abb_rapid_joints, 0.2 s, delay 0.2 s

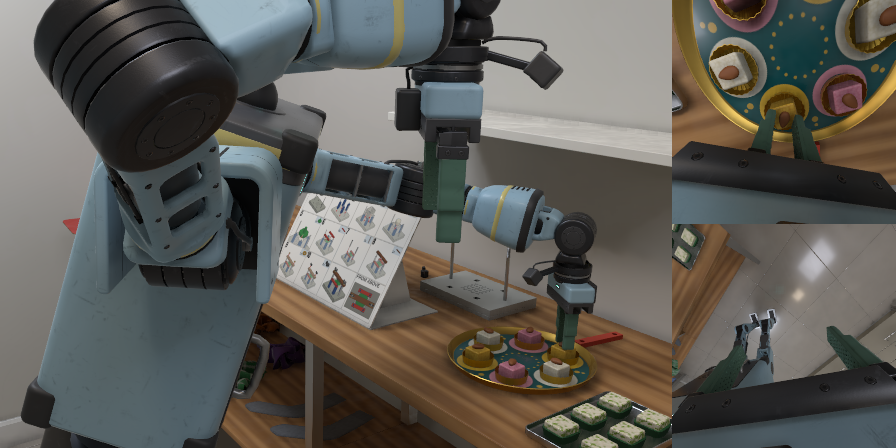R joints 16 121 39 121 -44 100 -133, 290 -320 441, 0 0 -100, 0 -100 0, 110. L joints 93 31 -84 54 81 -80 -152, 621 303 46, 0 -1 -100, -9 100 -1, 23. Torso joints 469. Base. Camera 202 -986 603, -1 97 -25, 100 2 2
T_ROB_R: MoveAbsJ [15.8,121.3,39.5,121.2,-44.1,99.5,-132.6], vmax, fine, tool0;
T_ROB_R: g_MoveTo 110.0;
T_ROB_L: MoveAbsJ [92.6,30.6,-84.0,53.5,80.7,-80.3,-151.8], vmax, fine, tool0;
T_ROB_L: g_MoveTo 23.4;
Set_torso [469.2];
Set_base [0.0,0.0,0.0];

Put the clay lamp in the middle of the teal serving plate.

T_ROB_R: MoveAbsJ [15.9,121.3,39.5,121.3,-44.1,99.5,-132.6], vmax, fine, tool0;
T_ROB_L: MoveAbsJ [94.2,33.2,-83.3,58.9,80.8,-83.0,-148.3], vmax, fine, tool0;
Set_base [-0.1,0.1,0.0];
